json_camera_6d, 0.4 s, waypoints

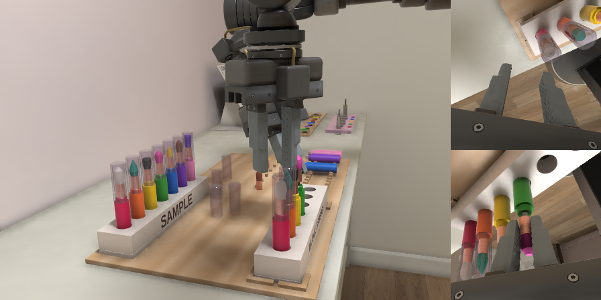R 114 31 656, 33 93 -15, 77 -18 61, 14. L 61 11 495, 4 97 24, 87 -15 47, 33. Base. Camera 315, -4 -97 -24
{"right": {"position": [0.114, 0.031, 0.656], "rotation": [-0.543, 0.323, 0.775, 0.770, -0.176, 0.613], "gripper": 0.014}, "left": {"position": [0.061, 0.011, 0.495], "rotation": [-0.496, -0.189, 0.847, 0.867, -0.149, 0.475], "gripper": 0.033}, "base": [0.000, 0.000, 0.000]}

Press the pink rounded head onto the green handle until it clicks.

{"right": {"position": [0.115, 0.052, 0.662], "rotation": [-0.543, 0.319, 0.777, 0.771, -0.178, 0.611], "gripper": 0.000}, "left": {"position": [0.061, 0.011, 0.495], "rotation": [-0.497, -0.189, 0.847, 0.867, -0.148, 0.475], "gripper": 0.033}, "base": [0.000, 0.000, 0.000]}
